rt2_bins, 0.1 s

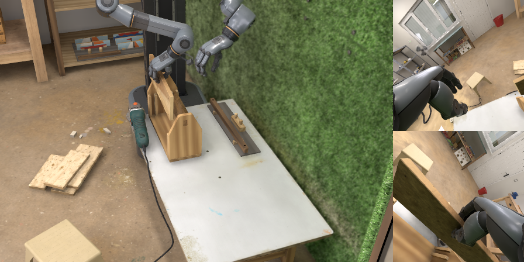R 375 -111 625, -32 0 -95, 10 -99 -3, 10, tips 17 31 123, 24 57 124, 6 57 124, -14 57 120. L 699 7 835, 4 -14 -99, -26 95 -15, 36, tips 17 -20 124, 26 -73 125, 6 -73 125, -15 -74 121. Base. Camera 2218 -426 1711, -78 20 -59, 24 97 1

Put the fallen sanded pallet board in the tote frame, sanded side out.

0 128 128 121 128 130 128 255 128 128 128 128 128 128 128 128 128 128 128 128 128 128 128 128 128 128 157 128 128 128 128 128 128 128 128 128 128 128 128 128 128 128
